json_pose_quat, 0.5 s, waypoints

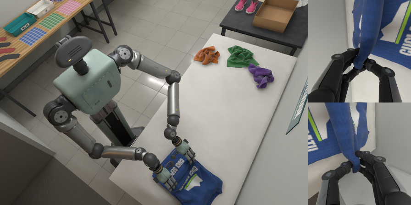R 675 -97 990, 66 -6 -75, 75 -1 66, 8, tips 0 -21 144, 23 -1 145, 0 5 147, -23 -2 146. L 668 108 982, 72 -4 -70, -70 -1 -72, 8, tips 0 14 142, 23 -3 146, 0 -11 148, -23 12 141. Base. Camera 861 -203 2266, -44 32 -84, 74 65 -14
{"right": {"position": [0.675, -0.097, 0.990], "rotation": [0.270, 0.673, 0.649, 0.231], "gripper": 0.008, "thumb": [0.000, -0.021, 0.144], "index": [0.023, -0.001, 0.145], "middle": [0.000, 0.005, 0.147], "ring": [-0.023, -0.002, 0.146]}, "left": {"position": [0.668, 0.108, 0.982], "rotation": [0.262, -0.649, 0.654, -0.287], "gripper": 0.008, "thumb": [0.000, 0.014, 0.142], "index": [0.023, -0.003, 0.146], "middle": [0.000, -0.011, 0.148], "ring": [-0.023, 0.012, 0.141]}, "base": [0.000, 0.000, 0.000]}

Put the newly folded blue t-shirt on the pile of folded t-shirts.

{"right": {"position": [0.585, -0.093, 0.907], "rotation": [0.208, 0.682, 0.673, 0.197], "gripper": 0.000, "thumb": [0.000, 0.000, 0.135], "index": [0.023, -0.011, 0.140], "middle": [0.000, -0.009, 0.140], "ring": [-0.023, -0.012, 0.140]}, "left": {"position": [0.578, 0.111, 0.901], "rotation": [0.218, -0.673, 0.669, -0.230], "gripper": 0.000, "thumb": [0.000, -0.003, 0.134], "index": [0.023, 0.009, 0.140], "middle": [0.000, 0.007, 0.140], "ring": [-0.023, 0.012, 0.140]}}
